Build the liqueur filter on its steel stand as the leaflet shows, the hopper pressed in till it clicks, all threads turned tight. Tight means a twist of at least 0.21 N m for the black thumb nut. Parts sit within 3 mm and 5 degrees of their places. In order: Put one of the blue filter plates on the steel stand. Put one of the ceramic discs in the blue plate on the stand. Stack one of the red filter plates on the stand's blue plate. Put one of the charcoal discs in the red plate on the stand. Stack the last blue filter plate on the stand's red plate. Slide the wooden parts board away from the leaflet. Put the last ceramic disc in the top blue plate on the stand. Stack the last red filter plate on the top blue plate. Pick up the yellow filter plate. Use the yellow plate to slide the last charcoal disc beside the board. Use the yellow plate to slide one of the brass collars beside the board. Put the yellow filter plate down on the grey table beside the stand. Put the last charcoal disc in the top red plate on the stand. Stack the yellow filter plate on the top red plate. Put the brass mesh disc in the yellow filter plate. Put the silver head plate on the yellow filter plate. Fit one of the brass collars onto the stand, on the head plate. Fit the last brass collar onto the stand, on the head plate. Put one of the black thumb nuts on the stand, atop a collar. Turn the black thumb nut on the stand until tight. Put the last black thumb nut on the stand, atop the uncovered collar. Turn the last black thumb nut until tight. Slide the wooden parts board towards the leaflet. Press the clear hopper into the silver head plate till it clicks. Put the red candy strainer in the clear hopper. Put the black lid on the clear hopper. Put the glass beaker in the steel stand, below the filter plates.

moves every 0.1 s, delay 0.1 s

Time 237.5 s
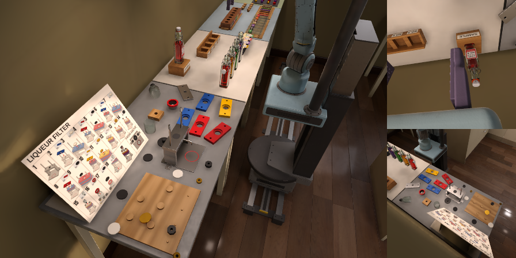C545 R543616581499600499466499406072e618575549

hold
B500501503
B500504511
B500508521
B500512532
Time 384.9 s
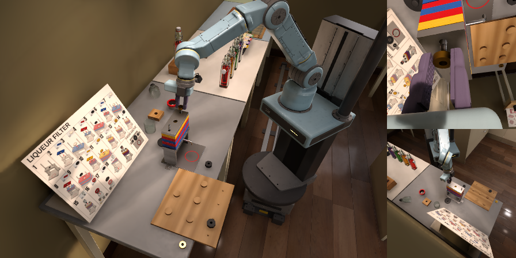C545 R490662442492598481593501464020e566583478

R500502500
hold
hold
R500504500
R500508500
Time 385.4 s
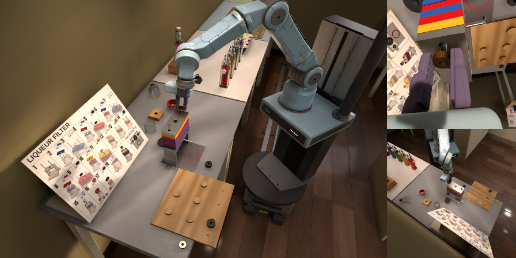C545 R490663442492598481593501464020e565583478

R500510500
R500508500500500500511
hold
R500502500
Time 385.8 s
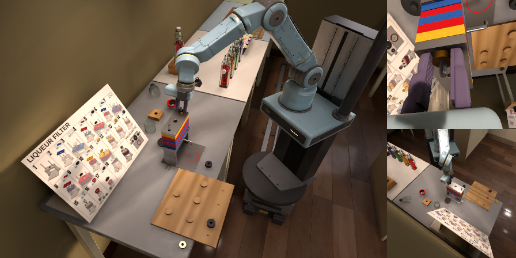C545 R490667442492598481593501464024e564584477

hold
hold
R501500500
R502498499
R502491499
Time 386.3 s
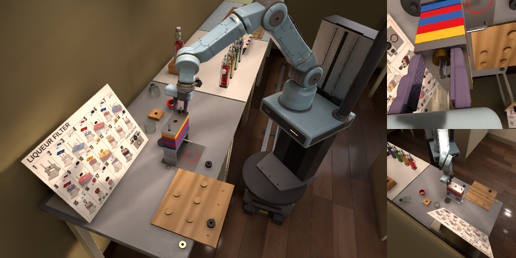C545 R491667442492598481593501464031e564584477

R501483498500498501500
R502482489499488505500
R503485477499476510500
R503497464500471514500
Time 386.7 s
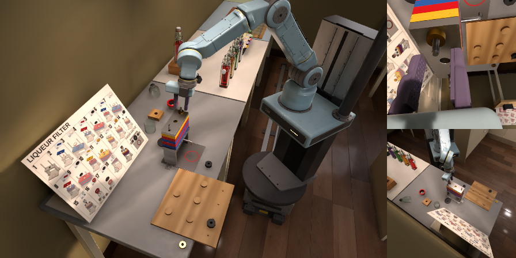C545 R492660438489597479597506476031e567582478

R504509455500469515500
R504516450501468516500
R504516450502468517500
R504516450503469518500e497510479
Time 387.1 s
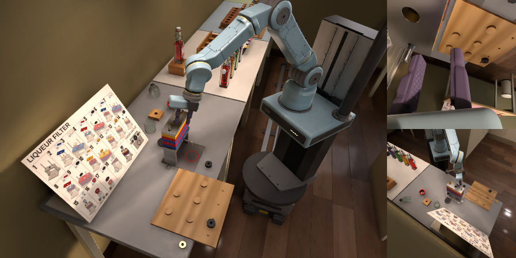C545 R493663422480594473595525516031e567582475

R504518450504469518500e497512477
R504518450505470519500
R503517451505470520500
R503517451506471520500
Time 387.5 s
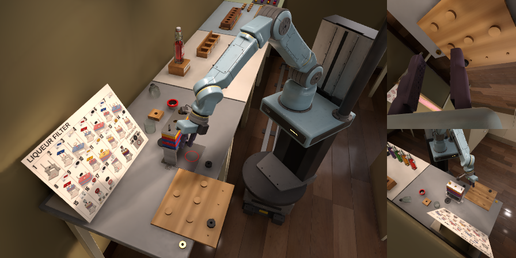C545 R495671397467588466563548562031e566588465

R503517452507472520500
R502518451508473521500
R501518452509474521511
R500519452510474522500
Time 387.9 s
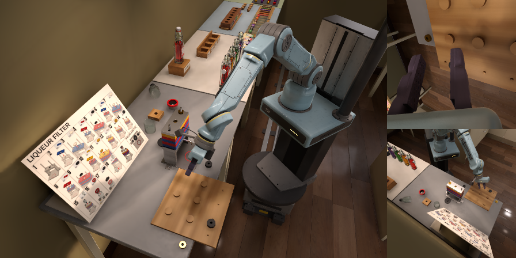C545 R497679376457580459515552584031e566597452

R499519453511475522500
R498520454512476523500
R495521455512477523500
R491523455513477524500
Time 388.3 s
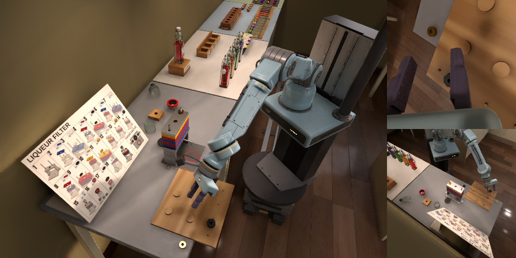C545 R497687356448572454467533588042e568610437

R487524459514479524500
R487520470511483519500
R488513483507489513500
R492506493503495507500
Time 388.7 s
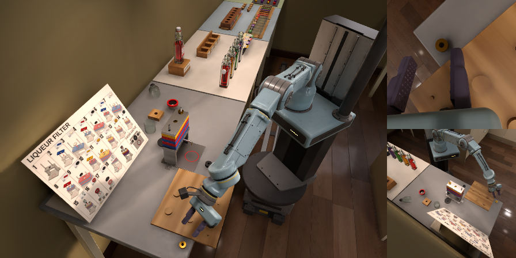C545 R492696340441563449437504578042e569631426

R498503497501499502500
R499499500
hold
hold
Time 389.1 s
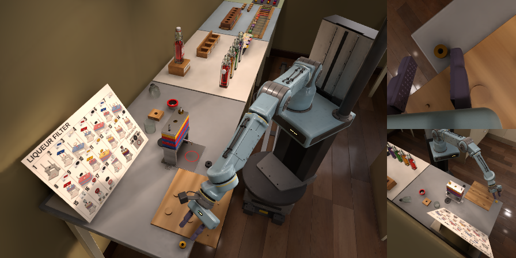C545 R491697339440561449436500576042e568636425

R498506495500500500491
R496512490
R494523486499500501500
R494527486
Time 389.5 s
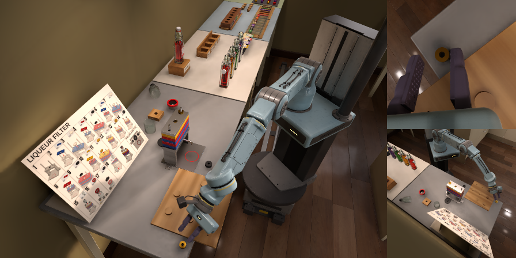C545 R490701336440561449436500576033e567642425

R496524491
R498516498
R500508500
hold
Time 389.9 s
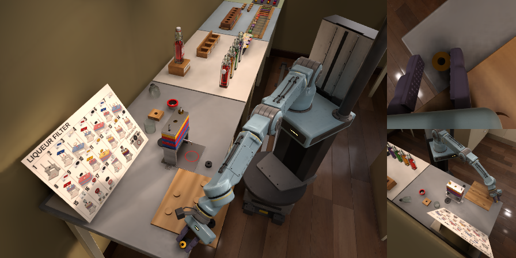C545 R488710333439561449436500577033e566659423

hold
R500499500500500500484
R500500500
hold
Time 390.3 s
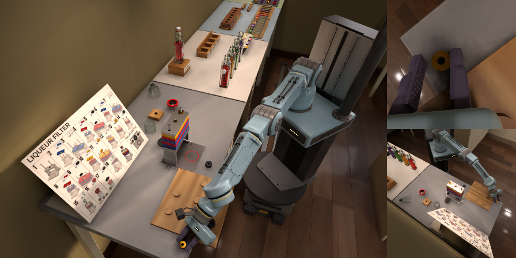C545 R488710333439560449436500576025e566660423

hold
R500499501
R500493503500501500495
R499484507500503500500
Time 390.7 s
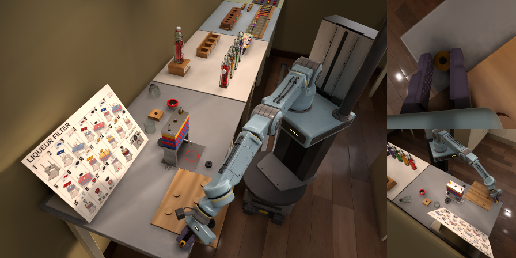C545 R488710334439561449436500577021e566660423

R499479516500505499500
R499477525501508499500
R499476532501509499500
R499473538501511498500
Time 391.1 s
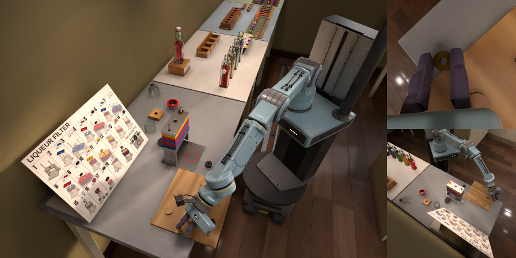C545 R488701341435561455443500582021e568643423

R498472543501513498500
R498471545501514499500
R499471546501513499500e521461504
R498471546501513499500e519464507
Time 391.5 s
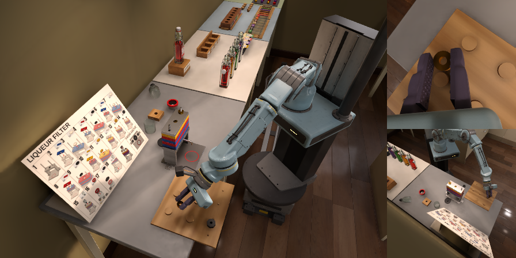C545 R487689360429563468459501591021e576622425

R498471546501513500500
R499472545501513500500
R499472546501514500500
R499472545500513500500
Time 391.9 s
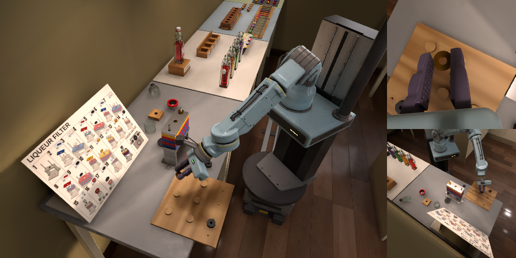C545 R486678378425563480474500597021e583607429

R499472546500513501500
R499473545501513501500
R499472546501513502500
R499472547500513502500
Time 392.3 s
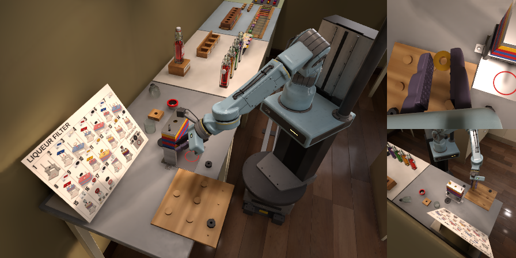C545 R485665400422563497496500600021e588596434

R499474543500512502500
R498480533500510502500
R499487522500507501500
R500494511
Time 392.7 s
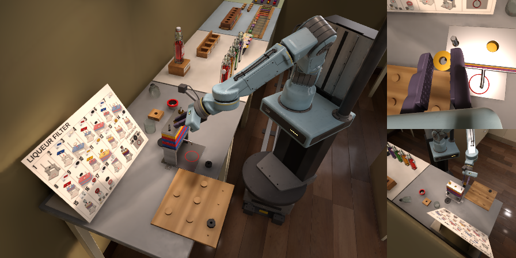C545 R485655416421560508511500599021e592588439

hold
R500500499
hold
hold
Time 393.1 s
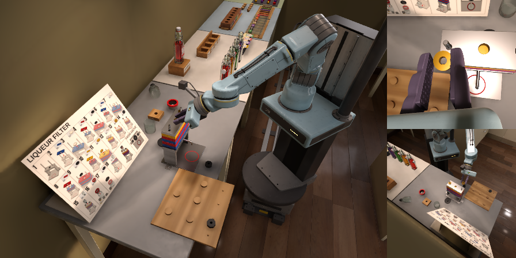C545 R485654419421560511514500599021e593587440

R499500500
R492503501
R485507503500500499500
R483512503
R486513503500500499500
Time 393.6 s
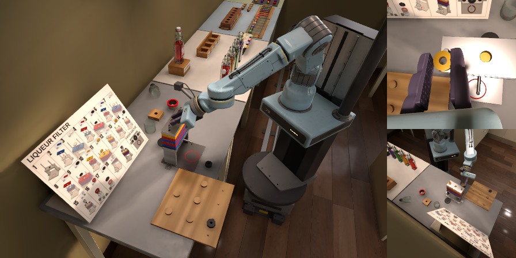C545 R481655419421561511514500599021e590589440

R492511501500500499500
R497508501
R500504500
hold
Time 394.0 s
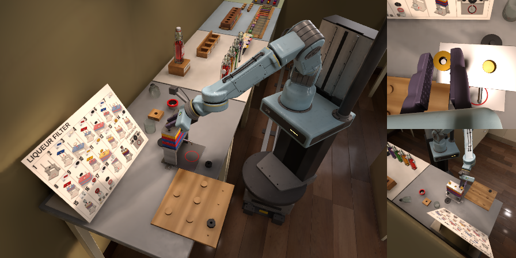C545 R477660420422562511514500599021e585592440

hold
hold
R500505500
R500510500
R500512500
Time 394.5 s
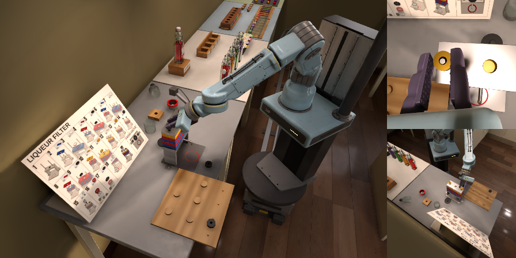C545 R477661420422562511514500599021e585592439

R500510500500500500510
R500506500
hold
hold
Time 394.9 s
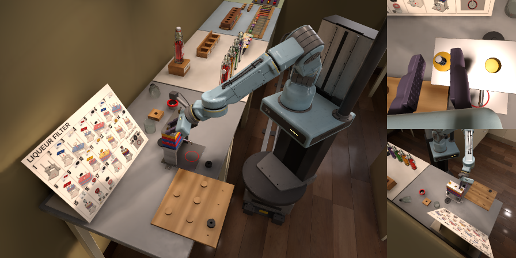C545 R477665420422562511514500599031e585595437

hold
R500500501
R501500502
hold
R500499501
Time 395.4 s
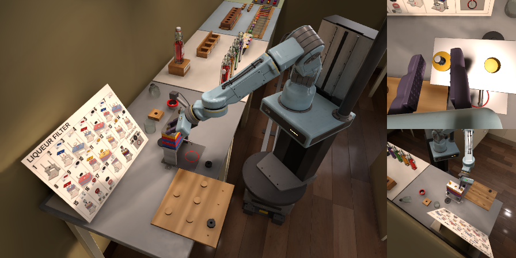C545 R477665420422562511514500599031e585595437

hold
hold
hold
R500495500e502497497
R500488500e502489497
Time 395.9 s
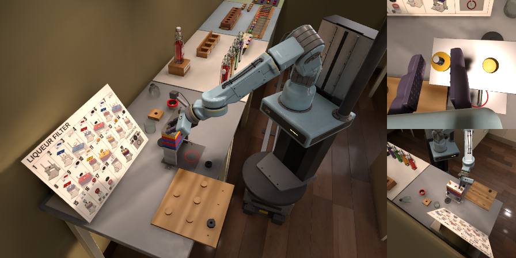C545 R477665420422562511514500599031e585594438

R500484500e500484499
R500486500e500485500
R500493500e500492500
hold
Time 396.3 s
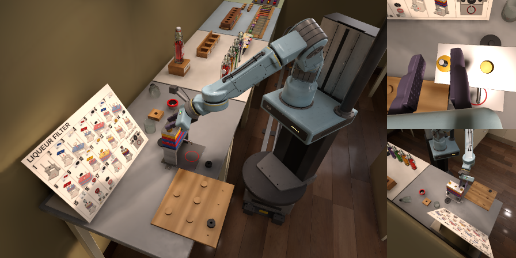C545 R477660420422562511514500599031e585589437

R500500500
hold
hold
R506497497496502499500
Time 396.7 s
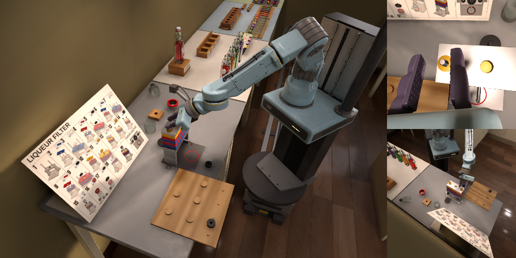C545 R477659420422562511514500599031e585588437

R513495493491506498500
R523502482482512496500
R529512470475517494500
R530518464472520493500
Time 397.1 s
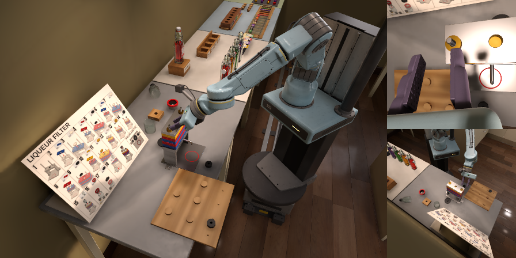C545 R485659415427567508527518595031e588586438

R527519463472522492500
R525521462473523491500
R525522461473524490500
R525522461475524490500
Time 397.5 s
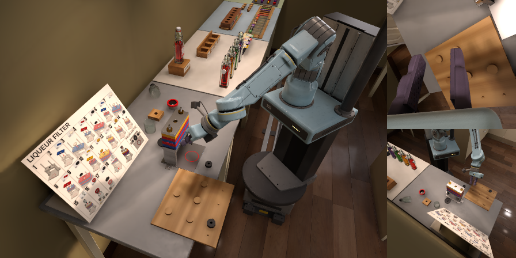C545 R497668399438578500559547566031e590587435

R524522461476525489500
R523523461478525489500
R523522461478526488511
R524523460479528487500
